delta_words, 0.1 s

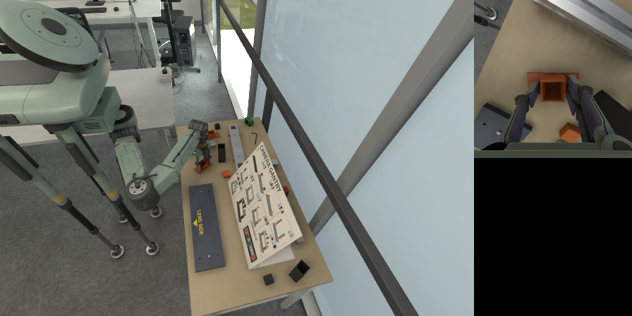R -145 910 740, 0 100 0, 65 -1 76, 49. Base. Camera 939, 3 76 65, 100 -4 0

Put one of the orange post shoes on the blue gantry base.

R right 0 tipaway 0 close 18 B500500500
